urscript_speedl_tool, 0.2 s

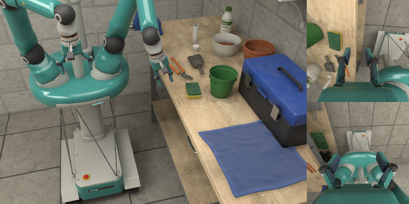R -311 638 981, 0 100 0, -97 0 -23, 96. L 42 756 1075, 26 96 7, -94 27 -22, 42. Camera 1031, -1 63 77, 100 1 0

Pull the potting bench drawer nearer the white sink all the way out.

speedl(in_tool([-0.109, 0.179, -0.003, 0.00, 0.00, 0.00]), a=5) # right
rq_move(0) # right
speedl(in_tool([0.140, 0.120, 0.099, 0.67, 0.01, 0.00]), a=5) # left
rq_move(144) # left
